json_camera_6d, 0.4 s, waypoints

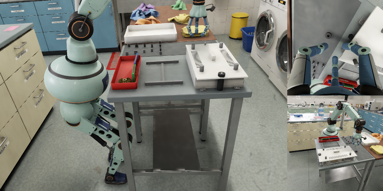R 290 -339 1245, 6 84 53, -12 54 -83, 42, tips 0 -29 147, 25 15 146, -25 14 146. Base. Camera 513, -7 -84 -54
{"arm": {"position": [0.290, -0.339, 1.245], "rotation": [0.991, 0.009, -0.133, -0.117, 0.539, -0.834], "gripper": 0.042, "thumb": [0.000, -0.029, 0.147], "index": [0.025, 0.015, 0.146], "middle": [-0.025, 0.014, 0.146]}, "base": [0.000, 0.000, 0.000]}

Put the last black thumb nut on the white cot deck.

{"arm": {"position": [0.292, -0.316, 1.297], "rotation": [0.998, -0.060, -0.027, 0.010, 0.541, -0.841], "gripper": 0.042, "thumb": [0.000, -0.029, 0.147], "index": [0.025, 0.015, 0.146], "middle": [-0.025, 0.014, 0.146]}, "base": [0.000, 0.000, 0.000]}
